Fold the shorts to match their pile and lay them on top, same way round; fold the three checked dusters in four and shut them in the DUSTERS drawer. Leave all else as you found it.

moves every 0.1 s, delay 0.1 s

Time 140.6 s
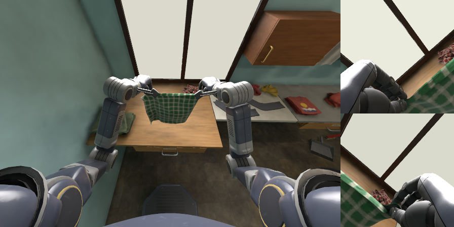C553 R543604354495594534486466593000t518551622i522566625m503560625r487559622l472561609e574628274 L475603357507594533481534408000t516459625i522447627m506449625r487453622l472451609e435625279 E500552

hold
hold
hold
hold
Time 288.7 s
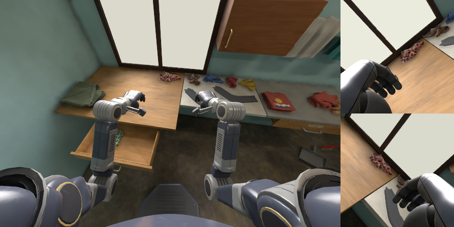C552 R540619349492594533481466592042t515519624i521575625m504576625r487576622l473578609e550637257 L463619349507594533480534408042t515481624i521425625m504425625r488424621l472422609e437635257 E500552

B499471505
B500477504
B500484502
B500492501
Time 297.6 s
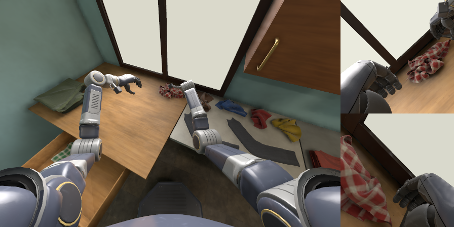C552 R529651407504598520517479596043t515518624i521576625m504577625r487577622l473579609e539612294 L450622384522594526440534427042t515481624i521425625m504425625r488424621l472422609e422616284 E500552

R501511501
R501511500
R501508500
R502505500
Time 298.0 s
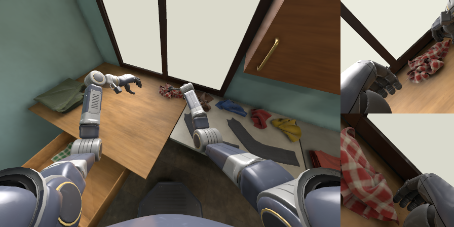C552 R529656408504598520517479596043t515518624i521576625m504577625r487577622l473579609e540612294 L450622384522594526440534427042t515481624i521425625m504425625r488424621l472422609e422616284 E500552

R501502500
hold
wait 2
Rt500505500i500496500m500495500r500494500l499496500
hold
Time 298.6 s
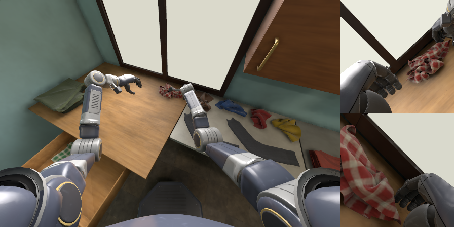C552 R529657408504598521517479596043t515518624i521576625m504577625r487577622l473579609e540611295 L450622384522594526440534427042t515481624i521425625m504425625r488424621l472422609e422616284 E500552

Ri500496500m500495500r500494500l500496500
Rt500504500i500496500m500495500r500494500l500495500
Rt500504500i500496500m500495500r500494500l500495500
Rt500504500i500496500m500495500r500494500l500495500
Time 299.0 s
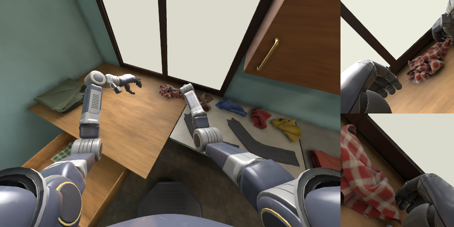C552 R529657408504598520517479596033t515522624i521571625m504571625r487570622l473574609e540611295 L450622384522594526440534427042t515481624i521425625m504425625r488424621l472422609e422616284 E500552

Rt500504500i500496500m500495500r500494500l500495500
Rt500504500i500496500m500495500r500494500l500495500
Rt500504500i500496500m500495500r500494500l500495500
Rt500505500i500496500m500495500r500494500l500495500
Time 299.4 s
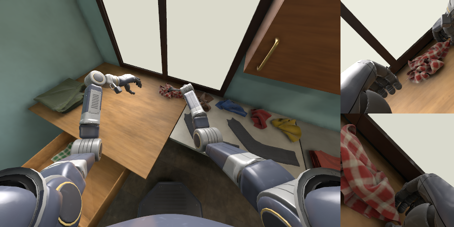C552 R529657408504598520517479596023t515527624i521566625m504564625r487562622l472567609e540611295 L450622384522594526440534427042t515481624i521425625m504425625r488424621l472422609e422616284 E500552

Rt500505500i500496500m500495500r500494500l500494500
Rt500505500i500496500m500494500r500494499l500494500
Rt500505500i500496500m500494500r500494499l500494500
Rt500505500i500495500m500494500r500494500l500494500
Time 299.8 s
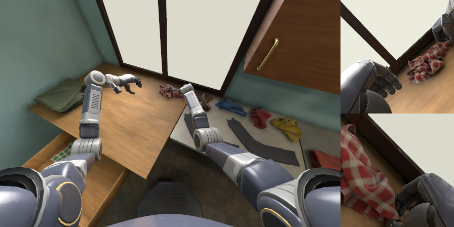C552 R529657408504598521517479596012t515533624i521562625m504558626r487555622l472561609e540611295 L450622384522594526440534427042t515481624i521425625m504425625r488424621l472422609e422616284 E500552

Rt500505500i500495500m500494500r500495500l500494500
Rt500505500i500495500m500494500r500496500l500494500
Rt500505500i500495500m500494500l500494500
Rt500506500i500495500m500495499
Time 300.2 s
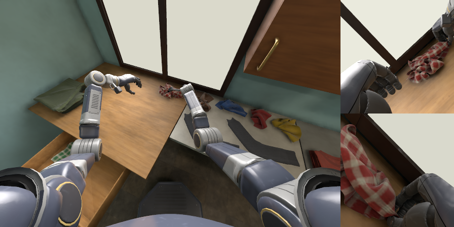C552 R529657408504598521517479596001t515538625i521556626m504551626r487548622l472553610e540611295 L450622384522594526440534427042t515481624i521425625m504425625r488424621l472422609e422616284 E500552

Rt500507500i500494500
Ri500493499
Rt500506498i500495498
Rt501522492i499487495m501492496
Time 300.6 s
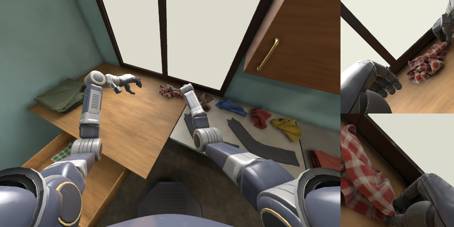C552 R529657408504598521517479596000t515538626i521554627m503550627r487547621l472549610e540611295 L450622384522594526440534427042t515481624i521425625m504425625r488424621l472422609e422616284 E500552

Rt503536485i498481492m502489494
Rt505547477i497478489m502486492
hold
hold
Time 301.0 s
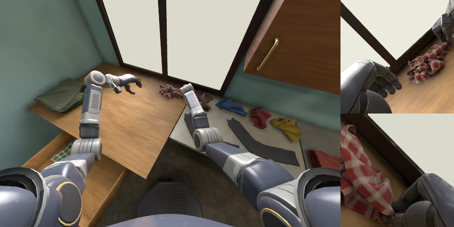C552 R529657408504598521517479596000t515540626i522551626m505551627r487547621l472549610e540611295 L450622384522594526440534427042t515481624i521425625m504425625r488424621l472422609e422616284 E500552

hold
hold
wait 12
R501495498
R501491497
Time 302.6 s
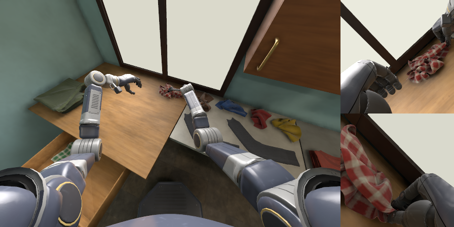C552 R530657408504598521517479596000t516542626i523553626m504552628r487547621l472549610e540611295 L450622384522594526440534427042t515481624i521425625m504425625r488424621l472422609e422616284 E500552

R500486496
R499483496
R499482496
R499482495
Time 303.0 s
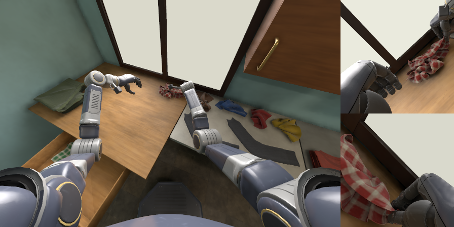C552 R529651407504598521517479596000t516542626i523553626m504552628r487547621l472549610e540612294 L450622384522594526440534427042t515481624i521425625m504425625r488424621l472422609e422616284 E500552

R498481490500499500500
R495480484
R494479481501499500500
R494480481
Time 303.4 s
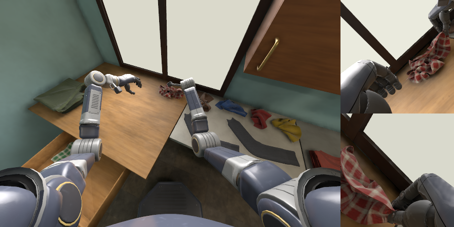C552 R527642402504598521516479596000t516542626i523553626m504552628r487547621l472549610e539614291 L450622384522594526440534427042t515481624i521425625m504425625r488424621l472422609e422616284 E500552

R494480481500498500500
R494479482500498500500
R493480481501499500500
R493480481501499500500
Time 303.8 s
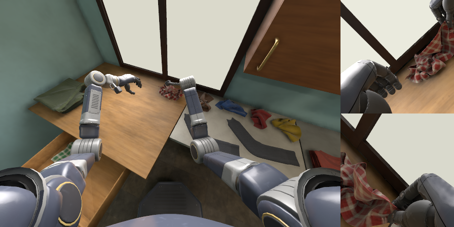C552 R524633394503597522513477596000t516542626i523553626m504552628r487547621l472549610e537618287 L450622384522594526440534427042t515481624i521425625m504425625r488424621l472422609e422616284 E500552

R494480481500499500500
R494479481501498500500
R494480481
R494480481500499500500
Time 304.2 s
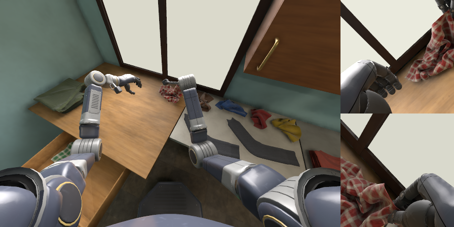C552 R521624386503597524511476596000t516542626i523553626m504552628r487547621l472549610e536621284 L450622384522594526440534427042t515481624i521425625m504425625r488424621l472422609e422616284 E500552

R494479482500499500500
R494479482501499500500
R494479481501498500500
R494480481
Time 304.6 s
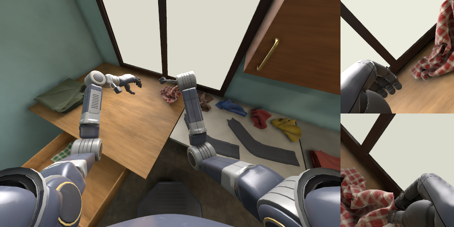C552 R518615378502597525510475596000t516542626i523552626m504552628r487547621l472549610e535621282 L450622384522594526440534427042t515481624i521425625m504425625r488424621l472422609e422616284 E500552

R495484485500499500500e493498499
R497489489
R499494494
hold
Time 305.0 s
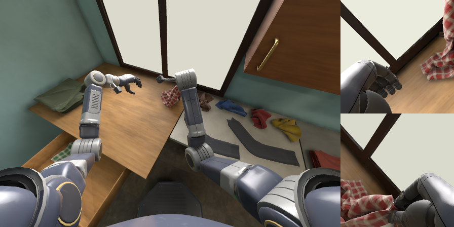C552 R516609372502597526508474596000t516542626i523552626m504552628r487547621l472549610e532621281 L450622384522594526440534427042t515481624i521425625m504425625r488424621l472422609e422616284 E500552

hold
hold
hold
hold
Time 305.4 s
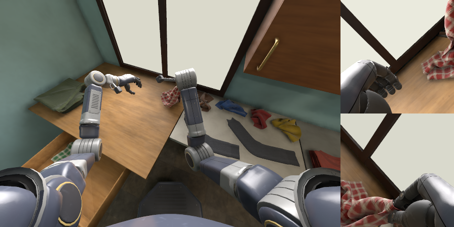C552 R516609372502597525508475596000t516542626i523552626m504552628r487547621l472549610e532621282 L450622384522594526440534427042t515481624i521425625m504425625r488424621l472422609e422616284 E500552

hold
hold
hold
hold
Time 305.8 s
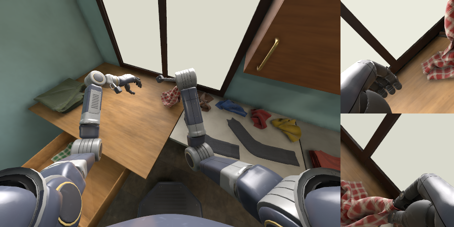C552 R516609372502597525508475596000t516542626i523552626m504552628r487547621l472549610e532621282 L450622384522594526440534427042t515481624i521425625m504425625r488424621l472422609e422616284 E500552

hold
hold
R501496499e500496500 L501496499e498495500
R501489499e500490500 L501489499e498489500
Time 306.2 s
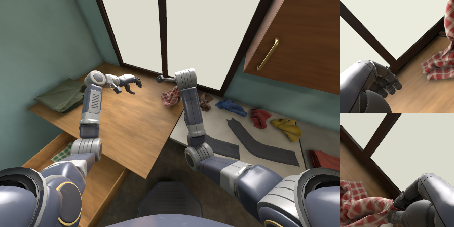C552 R516609372502597525508475596000t516542626i523552626m504552628r487547621l472549610e532621282 L450622384522594526440534427042t515481624i521425625m504425625r488424621l472422609e422616284 E500552

R500483499e500484500 L501482499e500483501
R500478498e500480501 L501478498e500479502
R501473498e499477503 L501473498e499477502
R502476499e499478502 L500475499e500478502
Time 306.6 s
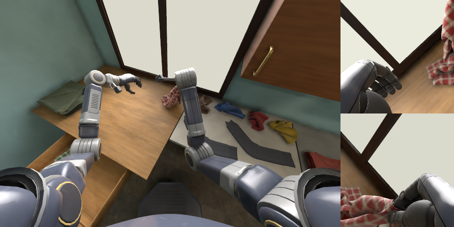C552 R516608372502597526508474596000t516542626i523552626m504552628r487547621l472549610e532622282 L450621384522594526440534427042t515481624i521425625m504425625r488424621l472422609e422616284 E500552

R501480499e500480500 L500480499e501479501
R501479499e500480500 L501480499e500479501
R501478499e500479501 L501478499e500479501
R501479499e500480500 L501479499e500479501
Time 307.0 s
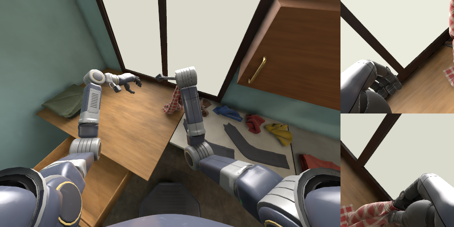C552 R516607372502597525508474596000t516542626i523552626m504552628r487547621l472549610e532621282 L450620384522594526440534427042t515481624i521425625m504425625r488424621l472422609e422616284 E500552

R501481499e501480500 L501480499e501480501
R501480499e501481500 L501480499e501480501
R501480499e500480500 L501480499e500480501
R501479499e500480500 L501479499e500479501
